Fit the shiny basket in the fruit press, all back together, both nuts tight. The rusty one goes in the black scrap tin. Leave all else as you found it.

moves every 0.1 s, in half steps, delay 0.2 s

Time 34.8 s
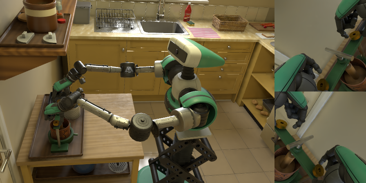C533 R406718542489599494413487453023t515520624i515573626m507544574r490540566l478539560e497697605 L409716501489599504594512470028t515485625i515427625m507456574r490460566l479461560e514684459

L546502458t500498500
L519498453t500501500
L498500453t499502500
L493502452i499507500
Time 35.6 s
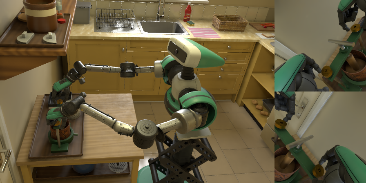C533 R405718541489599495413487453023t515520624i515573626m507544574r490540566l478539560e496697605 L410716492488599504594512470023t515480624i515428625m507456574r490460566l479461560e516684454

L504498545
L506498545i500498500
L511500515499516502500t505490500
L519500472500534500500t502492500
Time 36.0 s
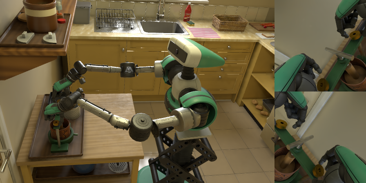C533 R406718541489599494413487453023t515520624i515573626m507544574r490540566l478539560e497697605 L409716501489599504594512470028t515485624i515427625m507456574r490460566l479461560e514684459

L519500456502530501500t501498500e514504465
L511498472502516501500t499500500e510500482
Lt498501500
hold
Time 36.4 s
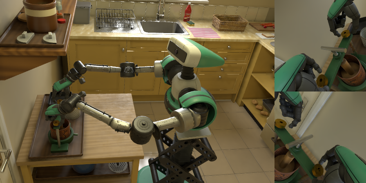C533 R405718542489599494413487453023t515520624i515573626m507544574r490540566l478539560e497697605 L411716496488599506588513454023t516479624i515426625m507456574r490460566l479461560e516684454

L500500503t499501500
hold
hold
L501500496
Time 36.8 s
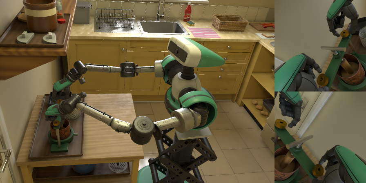C533 R405718542489599494413487453023t515520624i515573626m507544574r490540566l478539560e497697605 L412716497489599506588513453023t515480624i515426625m507456574r490460566l479461560e516685455

R501500498 L503500497
hold
hold
hold
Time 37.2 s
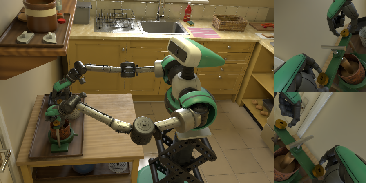C533 R405718542489599494413487453023t515520624i515573626m507544574r490540566l478539560e497697605 L412716496489599506588513453024t515480624i515426625m507456574r490460566l479461560e516685454

R499498502t500505500i500494500 L498500499t500496500i500504500
R499496502500500497500 L497500500500500497500t500495500
R499496502t500505500i500494500 Lt500495500i500504500
Rt500504500i500493500 Lt500496500i500504500
Rt500504500i500498499 Lt500496500i500504500
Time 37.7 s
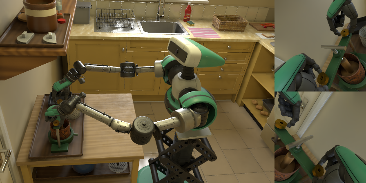C533 R405718542490599494412488453016t515525624i515568626m507544574r490540566l478539560e496696604 L411716496490599506588512453017t515475624i515430625m507456574r490460566l479461560e515685455

Ri501494498 Lt500501500i500504500
Rt501509498i502489497m500500498r500500498l501500498 Lt500497499i500503499
R500498500t501514496i502483495m500500497r500500497 L500498500499498502500t500491498i501509498m500500497r500500498l500499498
R500496500499494502500t501515495i502483495m500500497r500500497l501500497 L502496501499494502500t501485496i502514496r500500497l501500497
R502494501499490502500t501516495i502483495m500500497r500500497 L502494501500490500500t501485496i502514496m500500497r500500497l501499497
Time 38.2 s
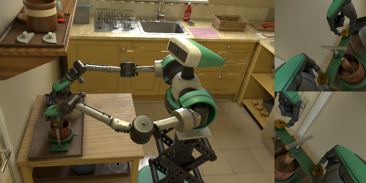C533 R405718542490599494412489453014t515526624i515566625m507544572r490540564l479539558e496696604 L411716496490599506588512454014t515474624i515433625m507456574r490460566l479461559e515685455

R502492501500488500500t501516496m500500497r500500497l500500498 L502494501500488500500t501485496i502515496m500500497r500500497l501499497
R502492501500486500500m500500497r500500497l500500498 L502492501500488500500m500500497r500500497
R503492500500486500500m500500497r500500497l500500498 L503492500502486501500m500500497r500500497l500500498
R503492500499488502500 L503492500502486501500t503484496m500500497r500500497l500500498
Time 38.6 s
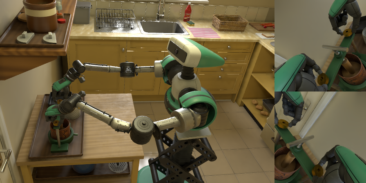C533 R405718542491599494416489446014t516526624i515566625m507544568r490540561l479540555e496696604 L411716496490599504591511460013t514473624i516434625m507456569r490460562l479460555e516684455

R503494500500492500500m500500497r500501497l500501498
R502500501500496500500 Lm500500497r500499497l500499498
Rm500500497l500501498
Lm500500497l500499498
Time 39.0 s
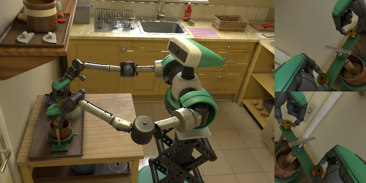C533 R405717542491599493420488441014t515526624i515565625m507544565r490541558l478540553e496695604 L412715496489599504593512466013t515473624i515434625m507456566r490460559l479460553e516683454

Rm500501498r499501499l500501499 Li502514496m500499498r499499499
hold
hold
R502498501r500502499l500500499 L502498501r500499499l500499500
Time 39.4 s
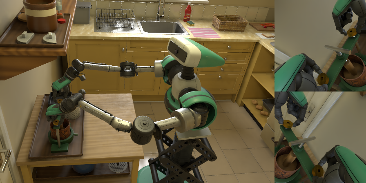C533 R405717542490599493420488441014t515526624i515565625m507545562r490542556l478542552e496695604 L411715496489599504593512466014t515473624i516434625m507455563r490458557l478459551e516683454

hold
hold
hold
R502490501 L502490501
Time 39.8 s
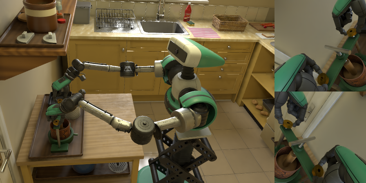C533 R405717542491599493420488441014t515526624i515565625m507545562r490543556l478542551e496695604 L411715496489599504593512466014t515473624i516434625m507455563r490458556l478458551e516683454

R504482501 L504482501
R516472503 L516470503
R533470504 L533468504
R565484510e513520561 L565484510
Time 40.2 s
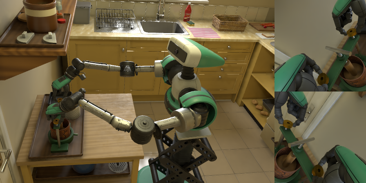C533 R406714542491599493420488441014t515526624i515565625m507545562r490543556l478542551e496695605 L412713496489599504593512466014t516473624i516434625m507455563r490457556l478458551e516682453

R595510515500498500500e524540586 L592510515500498500500
R607542523 L608542518e555512426
R603564524 L602564522500498497500
R584586527 L588586523
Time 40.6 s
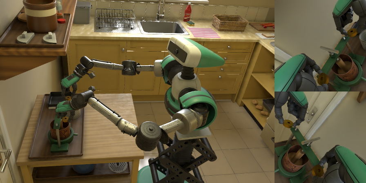C533 R422716545490599493420487441014t515526624i515565625m507545562r490543556l478542551e501702619 L428714499488599504594513467014t516473624i516434625m507455563r490457556l478458551e525683441

R570606528501498498500 L571604524
R559616529 L561614523
R556616529 L559614524500498500500e520538486
R555614528498498499500 L559614524
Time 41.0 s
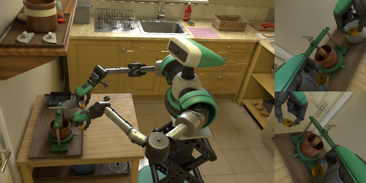C533 R437735550490599493421488440014t515526624i515565625m507545562r490543556l478542551e511712633 L444733503489599504594512468013t516473624i516434625m507455563r490457556l478458551e532691434

R552608526 L553606521
R534594519501498498500 L537592515501500498500
R518578510501498498500 L520578507
R506554502t500516495 L506556502
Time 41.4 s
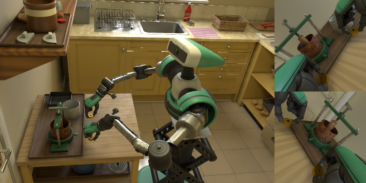C533 R447757555490599493421488440014t515526624i515565625m507545562r490543556l478542551e522720641 L454755508489599503594512469014t516473624i516434625m507455563r490457556l478458551e535699432

R502534501 L501534498
R500514500e500498500 L500512500
hold
hold
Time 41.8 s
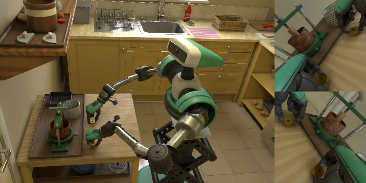C533 R448765556491599493422488439014t514526624i515565625m507545562r490543556l478542551e523722641 L454763508489599504594512469013t516473624i516434625m507455563r490457556l478458551e536703433

L500500500
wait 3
L497498500
hold
hold
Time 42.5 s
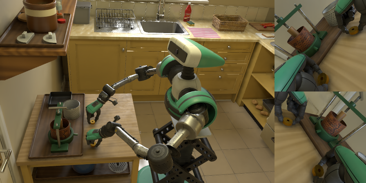C533 R448765556491599493422488439014t514527624i515566625m507545562r490543556l478542551e523721641 L454763508489599504594512469013t516473624i516434625m507455563r490457556l478458551e536703433

hold
Rt501512497i502488497 Lt501488497i501510497
R500498500t501504499i501496499 L500496500t500496499i500504499
Rt500499500i500501500 Lt500501500i500499500
R500492500t500499500i500501500 L500492500t500502500
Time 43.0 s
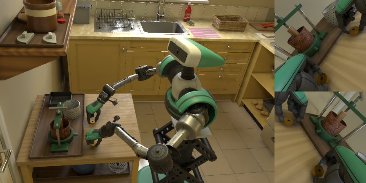C533 R448765556491599493422488439014t514526624i515566625m507545562r490543556l478542551e523721641 L454763508489599504594512469014t516473624i515433625m507455563r490457556l478458551e535703433

R500470500t500498500i500501500 L502472501t500502500i500498500
R500444500499504502500t500498500i500502500 L499446502t500502500i500498500
R496430507489524501500t500494500i500506500m500499502r500499501l500499501 L489420501504496498500t500506500i500494500m500501502r500501501l500501501e494464495
R491432513479546500500t501491501i500510500m500499506r500499502 L477404502510490498500t500511500i500489500m500501505r500503503l500500503e488458498
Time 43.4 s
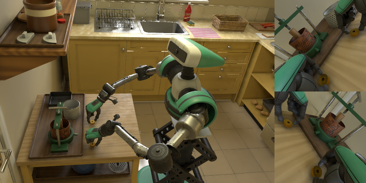C533 R447759556490599492421488440018t514524624i515568626m507545562r490543556l478542551e523720642 L454757508489599504594512469018t515476624i515431625m507455563r490457556l478458551e535701433

R486442520473560498500r500498506l500499504 L461388503517486496500t500515500i500485500m500502507r500502506l500501504
R484454518470564498500t501496500m499500506r500499504l501499504 L448382506522482493500t500517500i500483500m499501507l501502505
R484460518470564498500m499500506r500499506l501499506 L440380506526480491500t500518500i500483500m499500506r500500503
R487466518470564498500r500499505 L438382508526478491500t500518499i500483499r500500502
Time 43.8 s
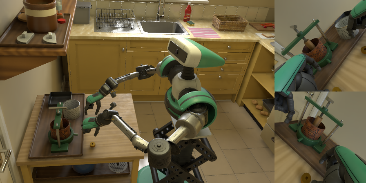C533 R445747559486597480405481475030t515516625i515578626m507544569r490541560l478540554e524721643 L447736509491599513597512479040t515491625i515414625m507457570r490460561l478459555e532693434

R487468518472566499500m500500503l501500504 L437384507525478492500t500515498i500486498r500500502l500500502e464462533
R486468517472566499500 L434388507525478492500r500500502e461460540
R486468517470566498500m500500501r500500501e490520465 L425402507525478492500m500500501r500500502e460466547
R487468515470564498500e484518460 L418424509526478494500t500502500r500500502l501500501e456476557
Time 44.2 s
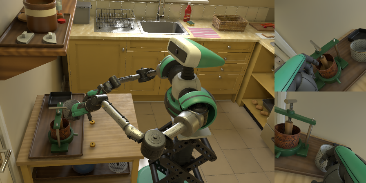C533 R442740562475592469404482523030t515516624i515578626m506544574r490540565l479539559e525726639 L434713511494595530600508495069t515510623i515395624m506456574r490460564l478460558e525686440

R487468515472564499500e482518453 L410456507524480494500e458486564
R488472514472564499500e479518448 L408486506521482494500e459496570
R490472512474558499500 L418502504515484497500l500501501e463498568
R491478511479546497500 L436508504511488499500e473500556
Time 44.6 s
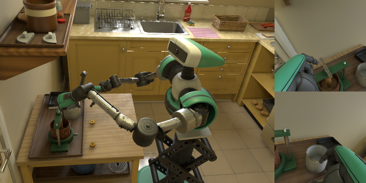C533 R438734565461585465425492565030t515516624i515578626m506544574r490540566l479540560e522730630 L417702513495589545600501509072t515513623i515395624m506456574r490460566l479460559e516682454

R495486506488528498500 L465506501
L487504500502496501500
L500500500
hold
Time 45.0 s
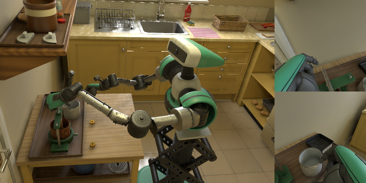C533 R437731567454582466441500581030t515516624i515578626m506544574r490540566l479540560e519731624 L409703514493587549599500515072t515512623i515395624m506456574r490460566l479461560e513682461

hold
hold
hold
R498500499 L500502500
hold
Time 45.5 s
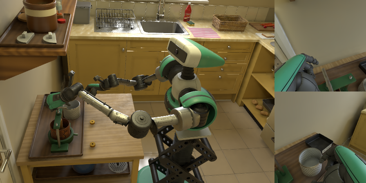C533 R437731567454582467441500581030t515516624i515578626m506544574r490540566l479540560e519731624 L409703514492587549599500515072t515512623i515395624m506456574r490460566l479461560e513682461

hold
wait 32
L499514507
L498530514500502500500
L499540520
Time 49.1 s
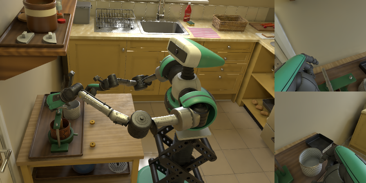C533 R437731567454582467441500581030t515516624i515578626m506544574r490540566l479540560e519731624 L409703514492587549599500515072t515512623i515395624m506456574r490460566l479461560e513683461

L499536517
L499522510
L500506503502500501500
hold
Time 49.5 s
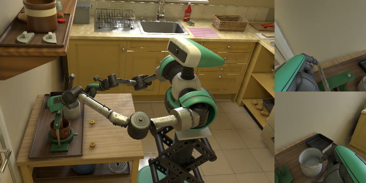C533 R437731567454582467441500581030t515516624i515578626m506544574r490540566l479540560e519731624 L408711518493587549599500514072t515512623i515395624m506456574r490460566l479461560e512686463

hold
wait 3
Lt500497501i500509502
Lt500495502i500511502
Li500509501
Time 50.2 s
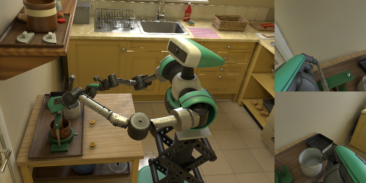C533 R437731567454582467441500581030t515516624i515578626m506544574r490540566l479540560e519731624 L408711518492586550599500514072t515512623i515395624m506456574r490460566l479461560e512686462

Lt500495500i500501500
L502500501t500494501i500506501
Lt500481503i501520502m500500497r500499498l500499498
Lt500469503i502535500r500500497l501500497
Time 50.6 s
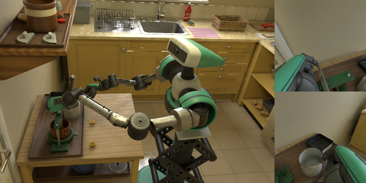C533 R437731567454582467441500581030t515516624i515578626m506544574r490540566l479540560e519731624 L408711518492586550599500515062t515507624i515403625m506456574r490460566l479461560e512686462

Lt501464502i502538498m500500497r500500497l501500497
Lt501463500i502538497m500500497r500500497l501499497
L500498500m500500497r500500497l501500497
L500494500t501464500m501500497r500500497l500500498
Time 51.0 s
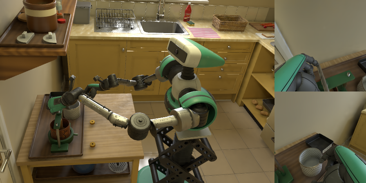C533 R437731567454582467441500581030t515516624i515578626m506544574r490540566l479540560e519731624 L408711518492586550599500515059t515505625i515405626m506456571r490460563l479461557e512686462

L500488500m501500497r500500497l500500498
L500484500
L503480500500500500500m500500497r500499497l500499498
R502498501 L503480500
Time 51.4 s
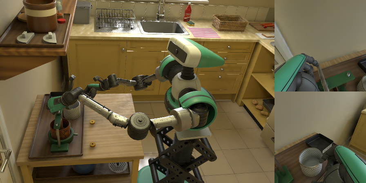C533 R436731567454582467441500581030t515516624i515578626m506544574r490540566l479540560e519731624 L408710518493587550599500515058t515504625i515405626m507456567r490460559l479460554e512686463

Lm500500497l500499498
L501490498
Lm500499498r500499499l500499499
hold
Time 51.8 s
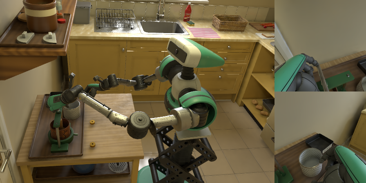C533 R436731567454582467441500581030t515516624i515578626m506544574r490540566l479540560e519731624 L408708518493587550599500515058t515504625i515405625m507456564r490459557l478459552e512685463

hold
Lr499498499
hold
L503494500
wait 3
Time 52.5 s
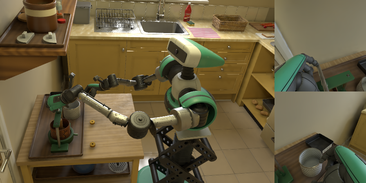C533 R436731567454582467441500581030t515516624i515578626m506544574r490540566l479540560e519731624 L408708518493587550599500515059t515504625i515405625m507455563r490457556l478458551e512684463

L503478500
L510462498
L539460491502500501500
L572476483e535498422
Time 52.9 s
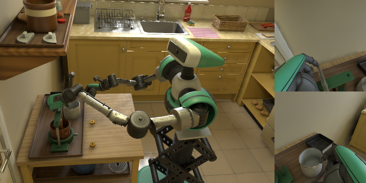C533 R436731567454582467441500581030t515516624i515578626m506544574r490540566l479540560e519731624 L409704518493587550599500515059t515504625i515405625m507455563r490457556l478458551e512683463

L597492475e550506404
L604500473e556508409
L606514474e561514416
L603526477e566518422
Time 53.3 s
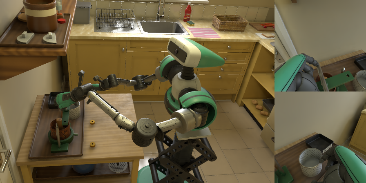C533 R436731567454582467441500581030t515516624i515578626m506544574r490540566l479540560e519730624 L425702513491586550599501515059t514504625i515405625m507455563r490457556l478458551e521684446

L602542476e567520431
R498498496 L597550475e570520436
R492494472 L594560475e572520443
R483490446 L593564477501502498500e575520449
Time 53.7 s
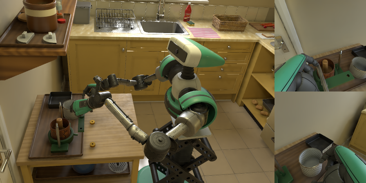C533 R436731567454582467441500581030t515516624i515578626m506544574r490540566l479540560e519730624 L445710509491586550599501515059t514504625i515405625m507455563r490457556l478458551e534688431

R474486423499500502500 L592566476e579516454
R470486412 L589566476e580514458
R468482407 L579556478e573506467
R468484407 L565544485
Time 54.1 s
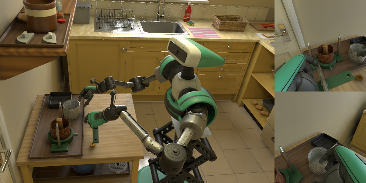C533 R431729553454582466441500581030t515516624i515578626m506544574r490540566l479540560e512728612 L463723504491586550599501515059t514504625i515405625m507455563r490457556l478458551e550691422

R466486411 L538522493
R462490418
R453494429497500500500 L500498500
R448498438
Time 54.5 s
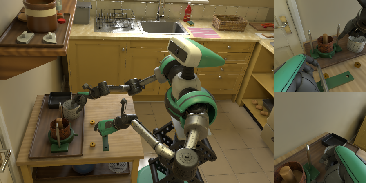C533 R424726535454582467441500581030t515516624i515578626m506544574r490540566l479540560e506722595 L472730502492586550599501515059t514504625i515405625m507455563r490457556l478458551e558692419

R451502450
R459502462e486460464
R474502481e489472485
Lt503465501
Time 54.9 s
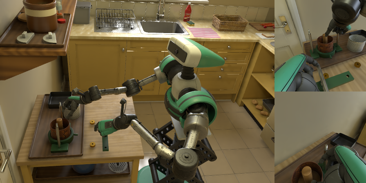C533 R415727524454582466441501580030t515516624i515578626m506544574r490540566l479540560e503714583 L471730502492586550599501515059t514504625i515405625m507455563r490457556l478458551e558692419

hold
hold
hold
L501498498
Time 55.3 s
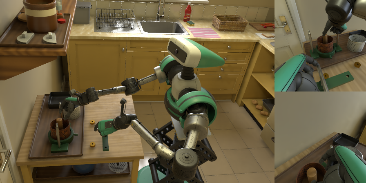C533 R413727523454582465441501581030t515516624i515578626m506544574r490540566l479540560e503713583 L471730502492586550599501515059t515504625i515406626m507455563r490457556l478458551e557692419

hold
L501500498
hold
hold
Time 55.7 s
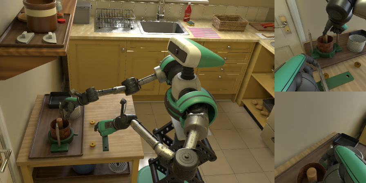C533 R413727523454582465441501581030t515516624i515578626m506544574r490540566l479540560e503713583 L471730502492586550599501515059t515504625i515406626m507455563r490457556l478458551e558692418

L500496500
hold
hold
R495510493t500505500i500494500
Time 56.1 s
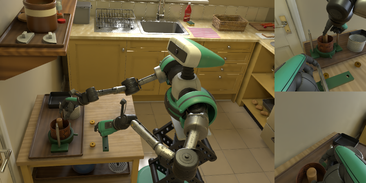C533 R413727523454582465441501581030t515516624i515578626m506544574r490540566l479540560e503713583 L471730502492586550599501515059t515504625i515406626m507455563r490457556l478458551e558692419

R491520489502498501500e498492493
R486528486i500494500e495484493
R485526487t500504500i500494500e494480495
R486526488i500494500e493482489
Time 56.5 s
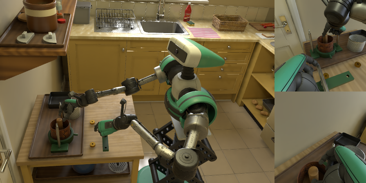C533 R411731521454582466440500580023t515520624i515573626m506544574r490540566l479540560e502711582 L471730502492586550599501515059t515504625i515406626m507455563r490457556l478458551e558692419

R489522491t500503500i500494499e496486489
R495512493500500500500t500504500i500494500e499492492
Rt500504500i500499500e501498496
Rt500504500
